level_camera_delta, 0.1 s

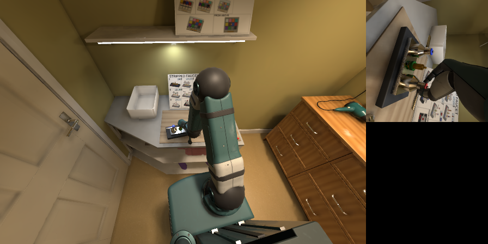R 28 712 548, 36 71 61, -86 0 51, 6, tips 15 32 124, 16 62 125, 6 44 72. Base. Head -12 52. Camera 821, 0 78 62, 100 0 0

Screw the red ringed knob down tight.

R501499502470532527494t501513496i502488496m500500497
